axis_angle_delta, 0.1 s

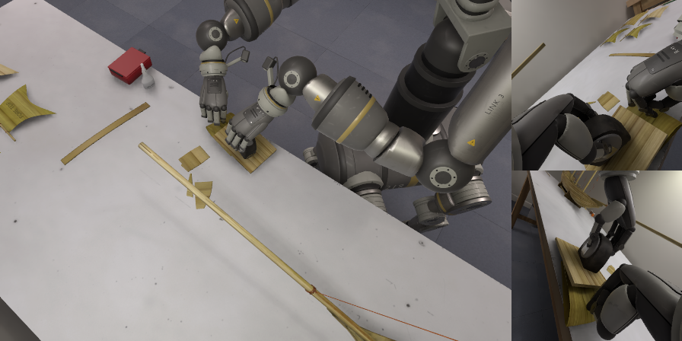R 579 32 765, 2 22 -98, 9 97 22, 0, tips 18 37 67, 16 33 101, 5 37 62, -9 33 56, -19 33 50. L 538 109 812, 10 -13 -99, -92 -39 -4, 26, tips 13 -19 104, 17 -58 105, 3 -58 105, -11 -58 102, -24 -57 92. Camera 578 566 1466, -8 -48 -87, -99 14 1

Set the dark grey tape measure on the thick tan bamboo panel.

right position: -0.3 -0.6 -1.6; rotation: -0.89 0.46 -0.03 0.9; thumb: -0.1 0.0 0.0; index: 0.0 0.0 0.0; middle: 0.0 0.0 0.0; ring: 0.0 0.1 0.1; little: 0.0 0.0 0.0
left position: 0.1 0.0 -0.1; rotation: 0.56 0.83 -0.04 0.2; gripper: 1.1; thumb: 0.0 -3.9 -1.9; index: 0.0 2.2 -0.8; middle: 0.1 1.0 -0.4; ring: 0.1 0.6 -0.2; little: 0.0 0.2 -0.1
